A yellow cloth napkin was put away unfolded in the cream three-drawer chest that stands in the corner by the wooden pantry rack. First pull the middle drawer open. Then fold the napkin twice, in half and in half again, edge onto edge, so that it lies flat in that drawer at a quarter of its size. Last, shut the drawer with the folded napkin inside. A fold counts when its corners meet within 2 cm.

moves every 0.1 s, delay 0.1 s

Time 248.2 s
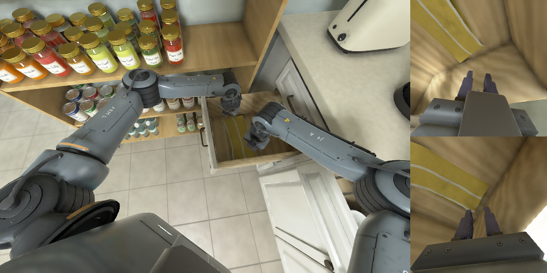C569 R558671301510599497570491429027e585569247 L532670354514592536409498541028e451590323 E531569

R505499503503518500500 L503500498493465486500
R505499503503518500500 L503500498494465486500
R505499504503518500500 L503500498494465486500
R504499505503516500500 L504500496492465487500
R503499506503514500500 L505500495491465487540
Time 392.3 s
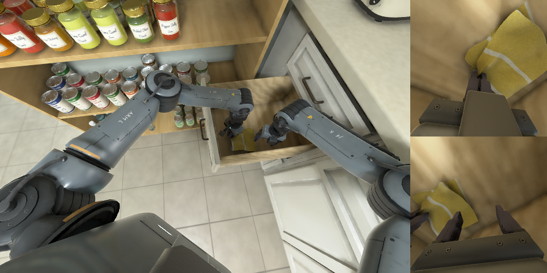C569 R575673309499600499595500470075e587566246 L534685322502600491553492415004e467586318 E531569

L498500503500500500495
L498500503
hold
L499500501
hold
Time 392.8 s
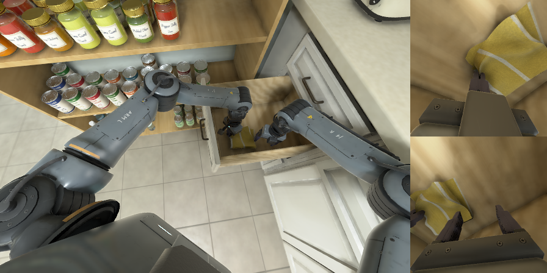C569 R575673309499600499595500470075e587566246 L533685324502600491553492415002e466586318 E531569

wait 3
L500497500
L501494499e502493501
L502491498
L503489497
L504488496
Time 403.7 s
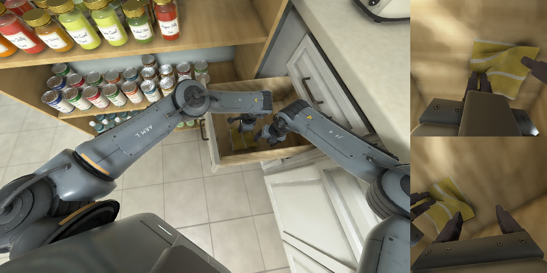C569 R575673309499600499595500470075e587566246 L550682329499600499497499400010e488581304 E531569

hold
L501500501
hold
hold
L501500500500500499500
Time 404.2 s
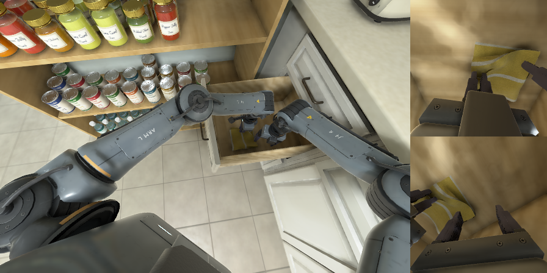C569 R575673309499600499595500470075e587566246 L551683330499600499497499400010e489582303 E531569

L503500501500500498500
L504500502500500498500
L506500502500500497500
L508500501500500496500
L508500502500499496500
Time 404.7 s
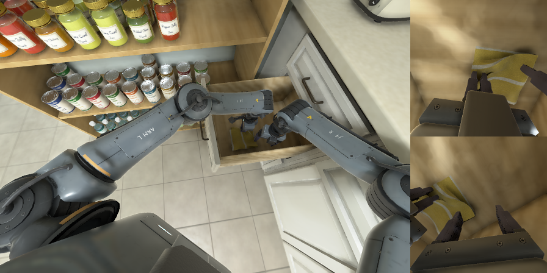C569 R575673309499600499595500470075e587566246 L554683330504600499497499400010e488582304 E531569

L508500502500500496500
L508500502500500496500
L508500501500500497500
L508500501500500496500
L508500501500500496500
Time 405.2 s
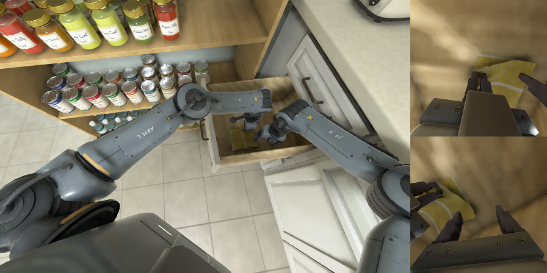C569 R575673309499600499595500470075e587566246 L558682331512599499497499400010e487583305 E531569

L507500502500500497500
L506500501500500498500
L504500500500500498500
hold
hold
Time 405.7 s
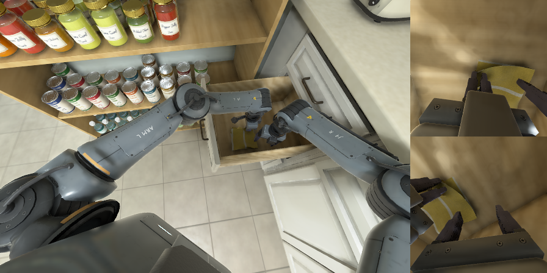C569 R575673309499600499595500470075e587566246 L561682331516599499497499400010e487583305 E531569

hold
L500499501
hold
hold
L499500501
hold
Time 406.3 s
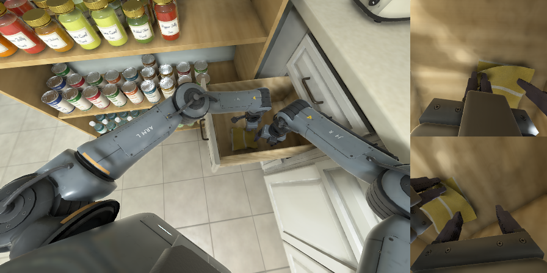C569 R575673309499600499595500470075e587566246 L561682332516599499497499400010e487583305 E531569

hold
hold
L500497500
L499494500500500501500
L498490501
R499500500500499500500 L497486501500501501540
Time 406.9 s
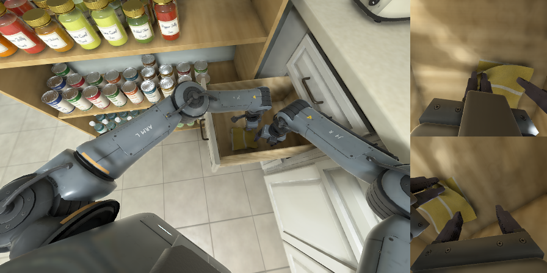C569 R575673309499600499595500470075e587566246 L560680332515599499497499400010e486581306 E531569

R496500500500498500500 L491485505500504502500
R492500500499496500500 L484487509500507504500
R486499500499494500500 L475489514501511505500
R481499500499492500500 L470492516501515505500e487484512
R473500500499489500500 L470496517500515505500e489486509
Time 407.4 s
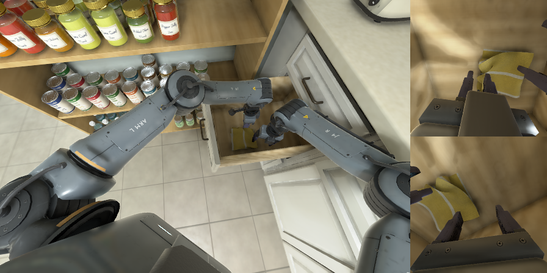C569 R570673309499600498597500477075e584566248 L551673337509600499483500401040e481574311 E531569

R468502501499487500500 L473499515500514504500e490492508
R466504501499487500500 L478502512500512502500e489496508
R467507501499488500500 L483504509500509501500e491497506
R477511499499491500500 L489505506501506501500
R488512497499495500500 L495503503501503501500
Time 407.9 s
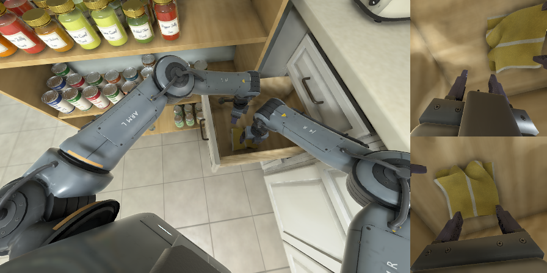C569 R552677309500600496600500501075e575567253 L539674344503600498461499408050e477572314 E531569

R497511495
R500509494
R499507494
R498505494
R499503495
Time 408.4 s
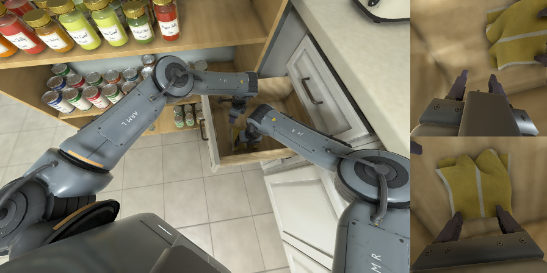C569 R551681306500600495600500503075e575569253 L538675344503600498460499408050e477572314 E531569

R499503494
R499503494
R499502495
R499502496
R500501497
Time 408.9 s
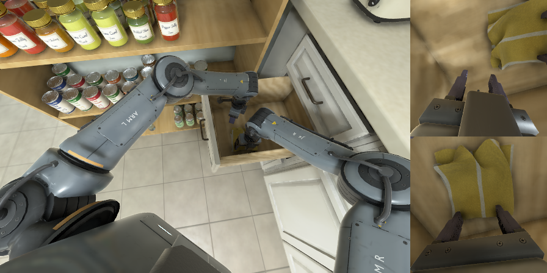C569 R550683303500600495600500503075e577570252 L538675344503600498460499408050e477572314 E531569

hold
R500500500
hold
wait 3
L500500499
hold
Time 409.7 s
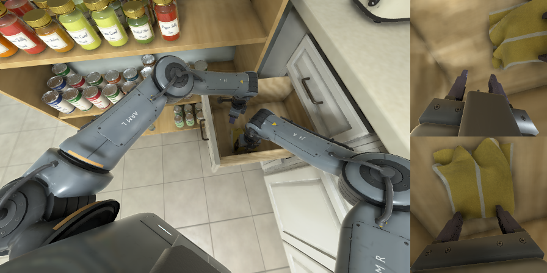C569 R550683303500600495600500503075e577570252 L538675344503600498460499408050e476572314 E531569

hold
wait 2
R500498500 L500501500
R501495500
R501491500
R501488500
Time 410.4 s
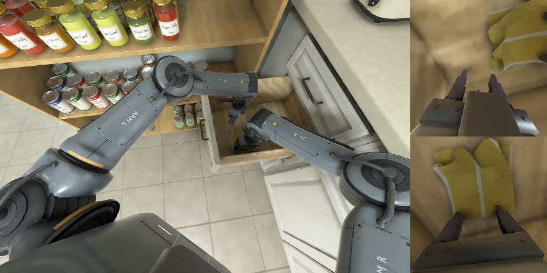C569 R550681303500600495600500503075e578568252 L538675344503600498460499408050e476572314 E531569

R502488501500502500500
R505489502500505500460 L500500498500500500477
R509491504501510500460 L500500497
R512494506501514500460 L501500496500500501500
R514496507500516500500 L501501496
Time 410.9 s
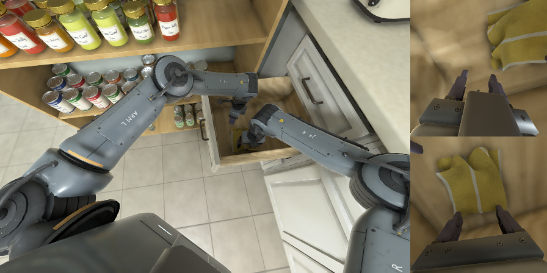C569 R553675304500600496600500491073e581566250 L538675343502600498460499408043e477572314 E531569

R515497508500516500460 L501501495500499501500
R515497509500517500460 L500501495501499501500
R515497508501518500463 L501501495
R515497508501517500500 L501500495500500501500
R514497508500517500500 L501500494
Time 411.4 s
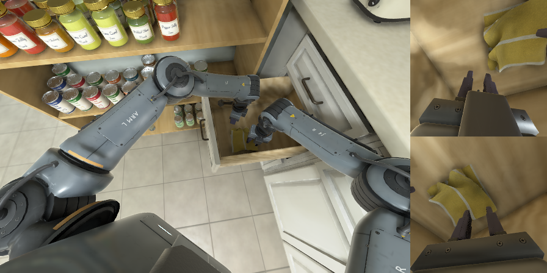C569 R562673309498600497591500459033e583568249 L539675341501600499461499408027e477572314 E531569

R510498508500517500500 L500501495500499501500
R507499508501517500500 L499501495
R505500508501518500500 L499501494500500501500
R504501508500518500500 L500501494
R503501509500517500500 L500501494500500501500
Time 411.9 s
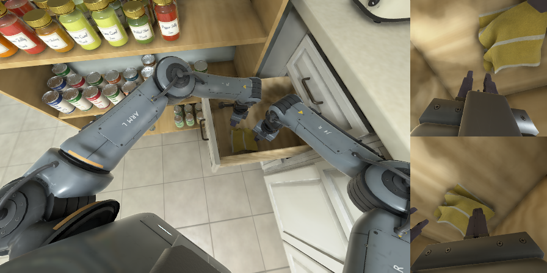C569 R567673314497600498570501429000e582572249 L539676337499600499462499408027e478572314 E531569

R503500509501517500500 L499501495
R503501508501517500500 L499501494
R503501508500517500500 L499501494500499501500
R503500508500517500500 L499501494
R503500508501517501500 L500501494500500501500
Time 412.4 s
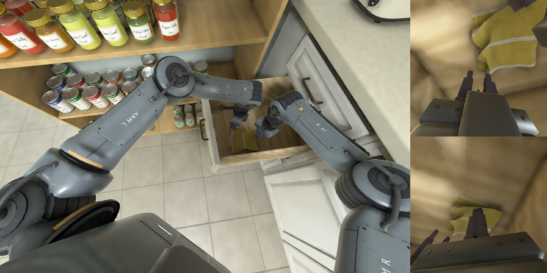C569 R568673318497600500546501411000e580575251 L538676334497600499463498407027e478572314 E531569

R503501508501518500500 L499501494
R504501508500518500500 L499501494500500501500
R502501509500517501500 L499500495
R503501509501517500500 L499500494
R503500508501516500500 L499501494500499501500
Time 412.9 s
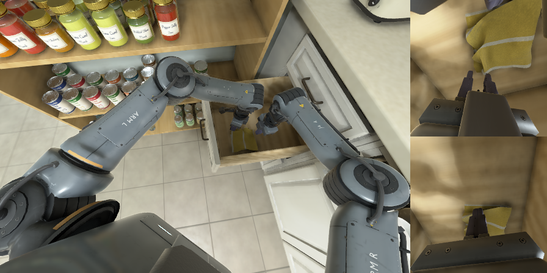C569 R570674322496600502514502401000e576579252 L538677331496600499463498407027e478571314 E531569

R503500507500515500500 L499501495
R502501505500511500500 L501501496
R501501504500507500500 L500500498
R501500502
hold
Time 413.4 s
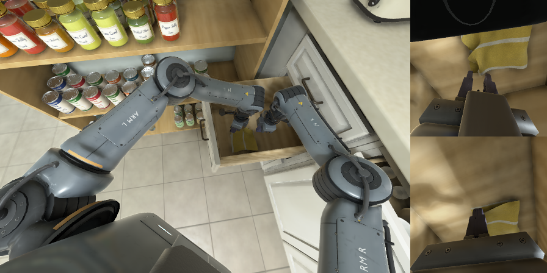C569 R571674325497600503492503400000e573580254 L538677329495600499463497407027e478572313 E531569

hold
hold
L496504501501501500504
L493508502501502500500
L492510502
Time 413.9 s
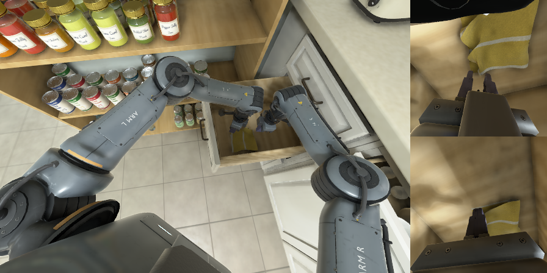C569 R571674325497600503492503400000e573580254 L536679329495600500462498408027e477572314 E531569

L494511501
L497511501
L500510500
L502508499
L503507499
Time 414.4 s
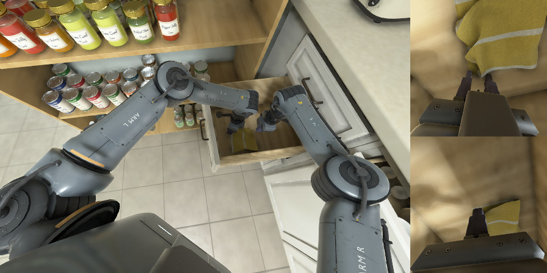C569 R571674325497600503492503400000e573580254 L535685330495600500462498408031e477576314 E531569

L502507499
L501507500
L500504500
L500505499
L500505499501500500496
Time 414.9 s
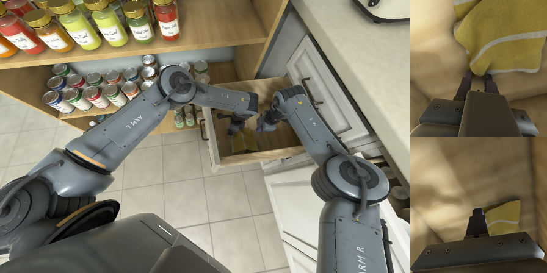C569 R571674326497600503492503400000e573580254 L536686329495600500462498408032e478577313 E531569

R500500499
hold
hold
hold
hold
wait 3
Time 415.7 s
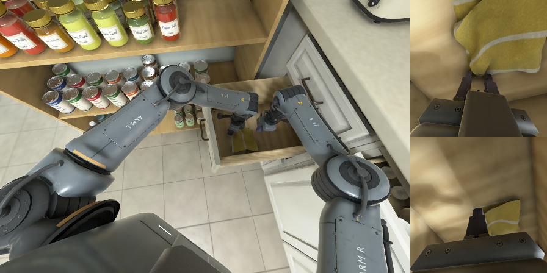C569 R571674325497600503492503400000e573580254 L536686329495600500462498408028e478577313 E531569

hold
L499505499500500500495
hold
hold
hold
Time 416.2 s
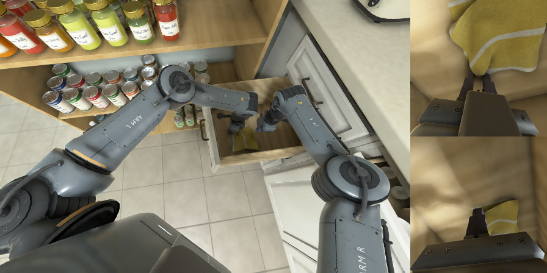C569 R571674325497600503492503400000e573580254 L536686329496600500461498408024e477577313 E531569

L499505500501500501495
hold
hold
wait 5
L499505499501499500495
hold
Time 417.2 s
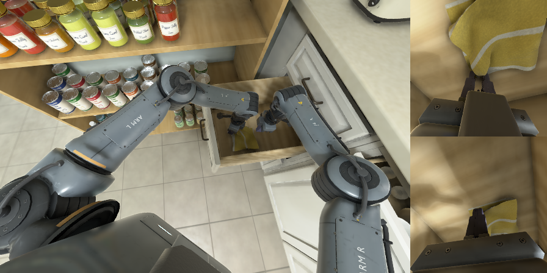C569 R571674325497600503492503400000e573580254 L536686329496600500462498408019e478577313 E531569

hold
hold
hold
hold
L499505500500500500495
hold
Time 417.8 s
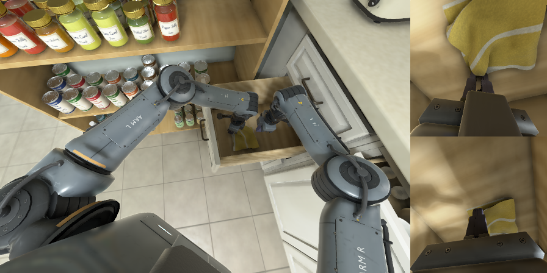C569 R571674325497600503492503400000e573580254 L536686329496600500462498408010e477577313 E531569

L499505500501500501500
hold
L498505500501500500497
hold
hold
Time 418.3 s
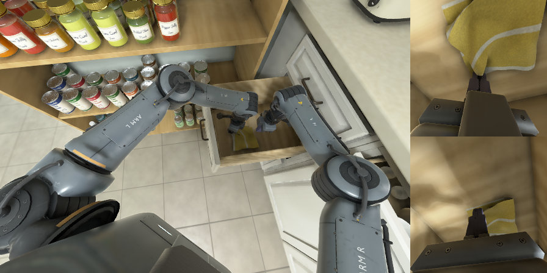C569 R571674325497600503492503400000e573580254 L536686329496600500461499408006e477577314 E531569

hold
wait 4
R496500501501500501500
R491500503502500503500
R485500506503500505500
R480501508504500507500
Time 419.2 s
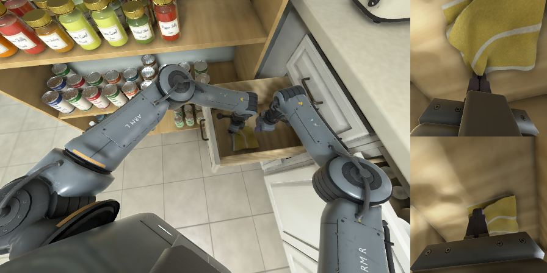C569 R567673327492600506492505400000e574581253 L536686329496600500461499408006e477577314 E531569

R478503507504500508500 L498505500
R479506506504500507500
R483508504503499506500
R488510502502499504500
R494511501
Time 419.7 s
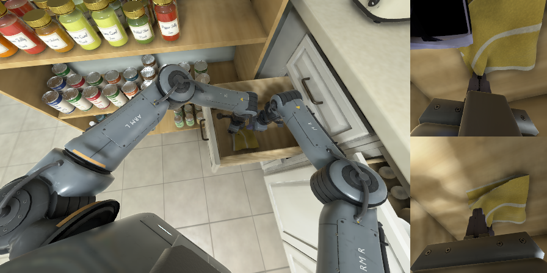C569 R557678330481597512492511401000e575585252 L536686329496600500461499408006e477577314 E531569

R498512501
R502510501
R504508501500500499500
R506506501500501498500
R505505501500501498500
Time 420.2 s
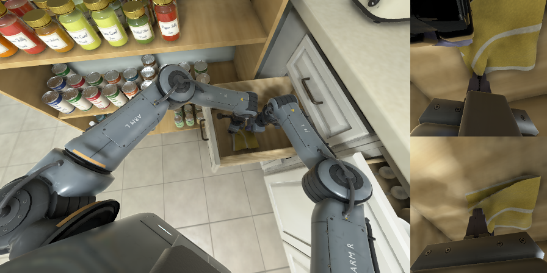C569 R559682331482598512492511401000e571587253 L536686329496600500461499408006e477577314 E531569

R506505500500500497500
R507504500500500497500
R508503500500500498500
R508503500500500498500
R507503500499500497500
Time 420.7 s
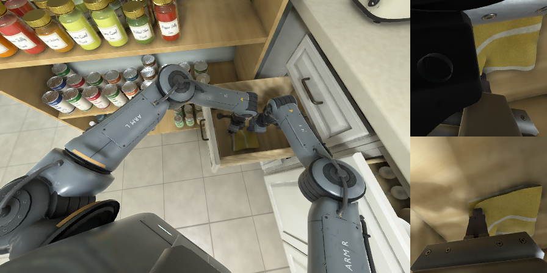C569 R563684331486598512492511401000e570588254 L536686329496600500461499408006e477577314 E531569

R507502500499501497500
R506502500500501498500
R507503500500500498500e500498501
R505502500e499498501 Le504500497
R501501500500500499500
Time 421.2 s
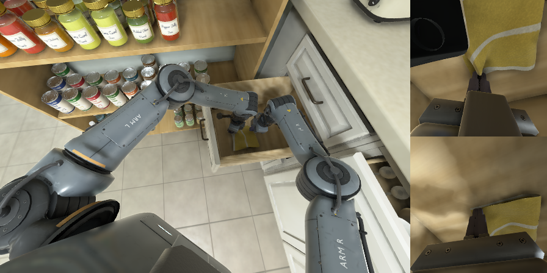C569 R566684332491599511492511401000e568587255 L536685329496600500461499408006e477576314 E531569

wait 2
R500500500
hold
L498504500
L498501500
L498498500
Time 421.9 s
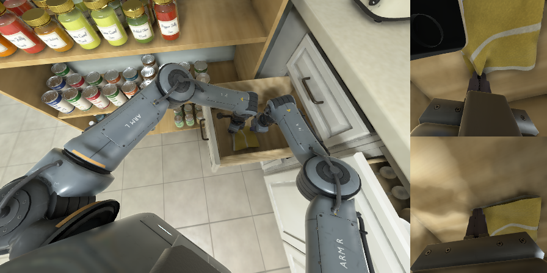C569 R567685331491599511492511401000e568587255 L536685329496600500461499408006e477576314 E531569

L498496500
L497494501500500501515
L495493502
L494492503500500500540
L493490503500500500540
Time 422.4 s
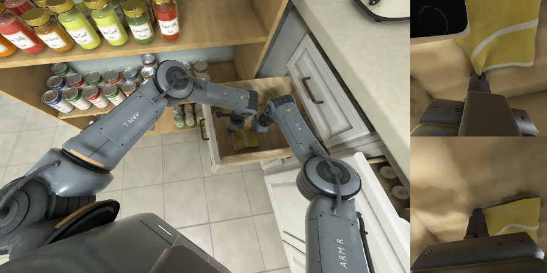C569 R567684331491599511492511401000e568587255 L534682330495600501461499408020e475573315 E531569

L495488503500500500540
L499488502e498489502
L504488500
L508490498
L509491497
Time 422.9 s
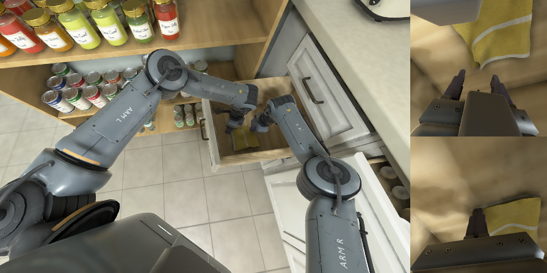C569 R567684331491599511492511401000e568587255 L534675331495600501461499408060e474569316 E531569

L506495498
hold
hold
hold
L500501500498497500460
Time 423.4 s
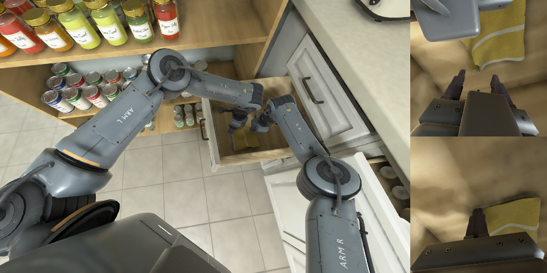C569 R567684331491599511492511401000e568587255 L536674330495600500462498408060e475568315 E531569

L500501500496493501500
L500502501494490501500
L500502501492487501500
L499502501491486501500
L500502501491486501500
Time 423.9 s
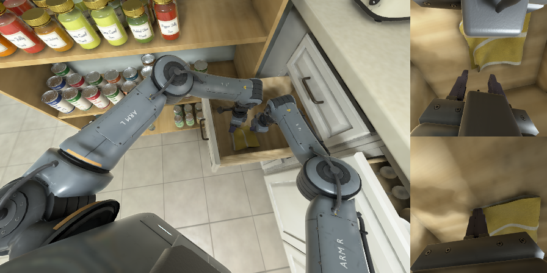C569 R567684331491599511492511401000e568587255 L535675331495599485483485403026e477573314 E531569

L500503500491486502500
L501503500491487502500
L502507499493490501500
L503511499496494500500
L503513498499497500500
